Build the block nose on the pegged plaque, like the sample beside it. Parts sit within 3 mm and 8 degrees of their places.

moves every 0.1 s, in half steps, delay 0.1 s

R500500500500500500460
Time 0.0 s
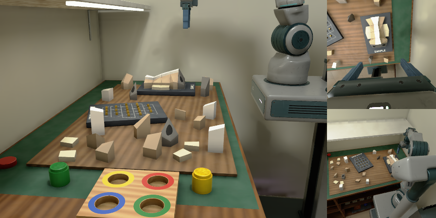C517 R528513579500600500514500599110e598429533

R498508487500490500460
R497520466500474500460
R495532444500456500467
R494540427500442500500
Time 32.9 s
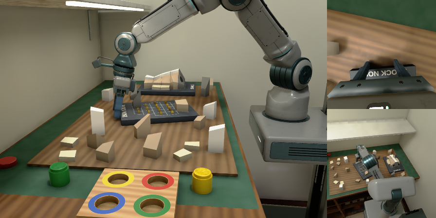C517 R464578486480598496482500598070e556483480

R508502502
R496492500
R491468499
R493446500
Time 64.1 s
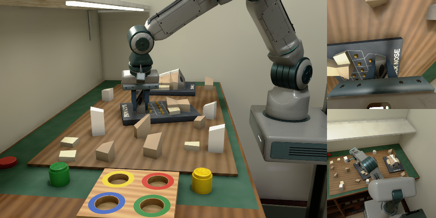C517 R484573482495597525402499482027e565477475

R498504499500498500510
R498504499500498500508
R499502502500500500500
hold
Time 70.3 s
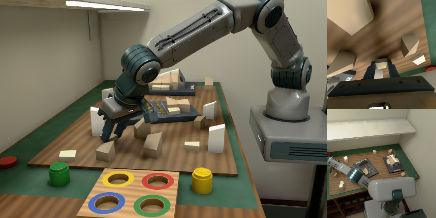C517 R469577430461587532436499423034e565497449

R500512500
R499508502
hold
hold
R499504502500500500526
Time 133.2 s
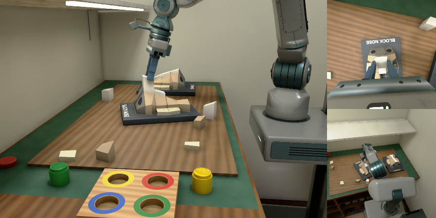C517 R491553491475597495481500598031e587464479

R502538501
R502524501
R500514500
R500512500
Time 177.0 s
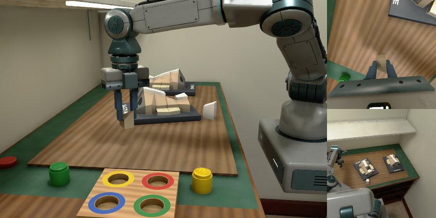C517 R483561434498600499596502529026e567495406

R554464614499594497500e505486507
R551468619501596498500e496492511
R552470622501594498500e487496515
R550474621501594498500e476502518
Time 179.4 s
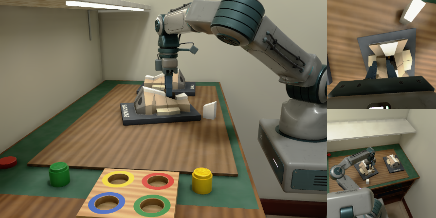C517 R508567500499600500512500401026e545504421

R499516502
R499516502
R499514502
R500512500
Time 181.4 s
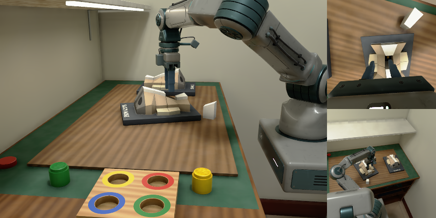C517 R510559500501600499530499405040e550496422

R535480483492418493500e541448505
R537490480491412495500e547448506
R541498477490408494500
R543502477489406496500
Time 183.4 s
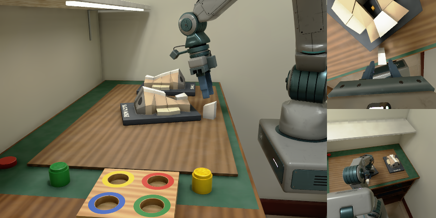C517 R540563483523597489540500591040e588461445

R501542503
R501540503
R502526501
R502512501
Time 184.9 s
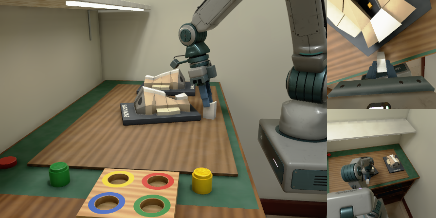C517 R541571483523597490541500591026e582463443

R500478500500504500500
R501468503504518500500e522494494
R499462506511538502500e525496484
R493458508514556504500e520502473
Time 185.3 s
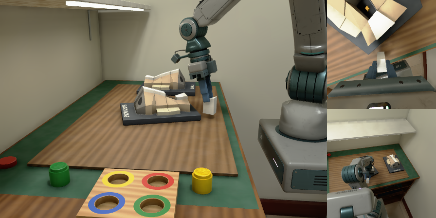C517 R540565484521597490553497585026e586462442

R485458510515568506500e511510460
R475460511514578508500e497520450
R469462510514584508500
R465464512511588509500
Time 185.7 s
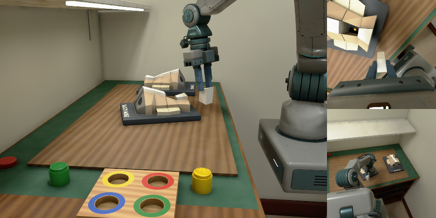C517 R536556486511599491590494544026e586465432

R461468512508590509500
R457476514506592510500
R455482514503592511500
R454486515500592512500
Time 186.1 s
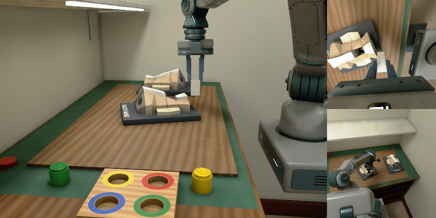C517 R527550489498600492598500479026e579473423

R454490515497592512500
R456494516493590512500
R459496515490588513500e454540483
R461498516490582513500
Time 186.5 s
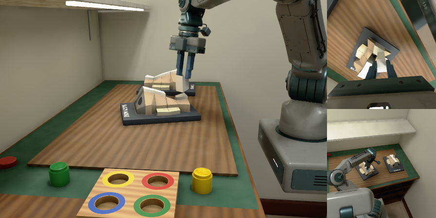C517 R518548492485599494564505423026e569482419

R462502513489574512500
R471502511488562509500
R477500508491548508500
R488500505495528504500
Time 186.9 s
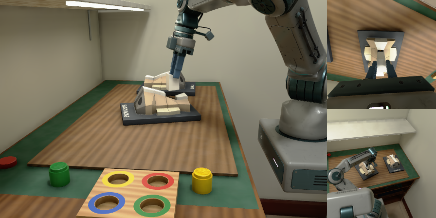C517 R511549494475597495523501403026e563487417

R496500502
hold
hold
R501512498
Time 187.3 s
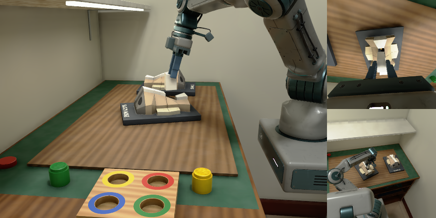C517 R510549494474597495518500402026e563487417

R501522498
R498522499
R496514500
R497512501
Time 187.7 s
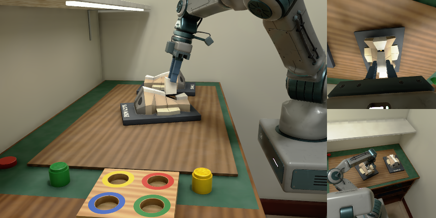C517 R510553494474597495519500402026e562488417

R500512500
R502516501499500502500e494508499
R502516501
R499510502
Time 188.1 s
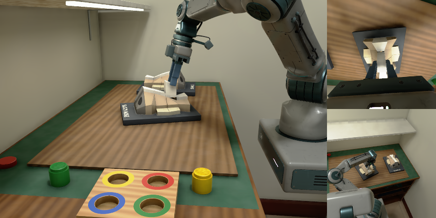C517 R510556494474596495519500402026e561490417

hold
hold
hold
R500524500
R503546499
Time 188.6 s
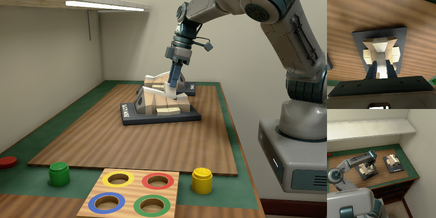C517 R510557494474596495519500402026e560490417

R503542499
R503524499
R501514498
R500512500
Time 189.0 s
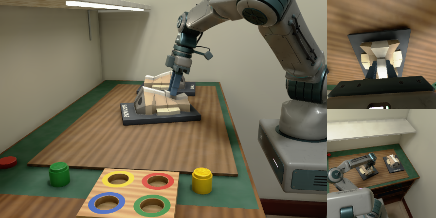C517 R510564494474596495519500402026e558492417

hold
R500502500
hold
hold
R500502500501500498510
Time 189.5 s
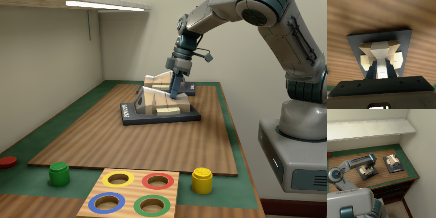C517 R510565494473596495519500402026e558492417

R500502500501500498508
hold
hold
R500500500
hold
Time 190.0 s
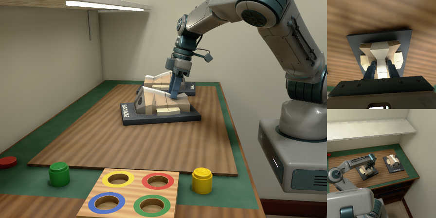C517 R510566494474597495519500402034e558492417

hold
R500484500
R505468499
R531456495500500496500e520490489
R560452488502500489500e532492477
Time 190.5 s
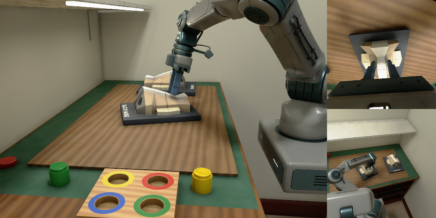C517 R513560494475597495519500402034e561491416

R586450483503500483500e543492469
R602452480503500479500e548494465
R609456480504500477500e547500462
R606460480504500477500
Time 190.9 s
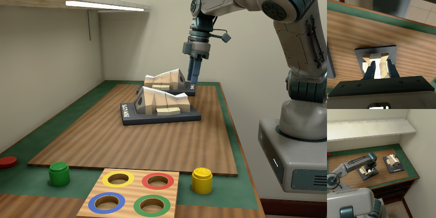C517 R532550490488599498519500402034e570489408

R595466483502500480500
R577474487503500483500
R546486492
R518494497
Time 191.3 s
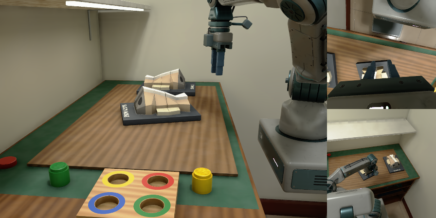C517 R548545487499600500519500402034e577491403

hold
hold
hold
hold
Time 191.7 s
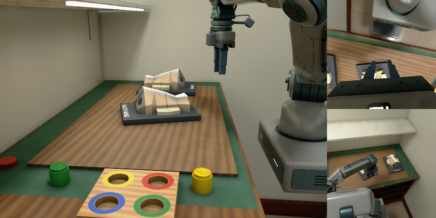C517 R549544487499600500519500402034e577491403

hold
hold
hold
hold
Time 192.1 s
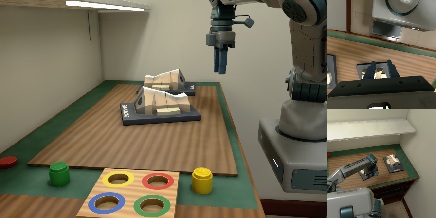C517 R549544487499600500519500402034e577491403

hold
hold
hold
hold
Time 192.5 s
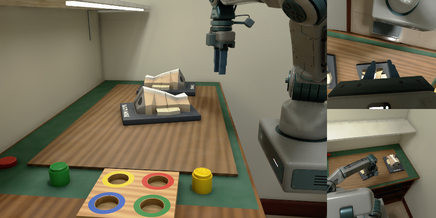C517 R549544487499600500519500402034e577491403

done
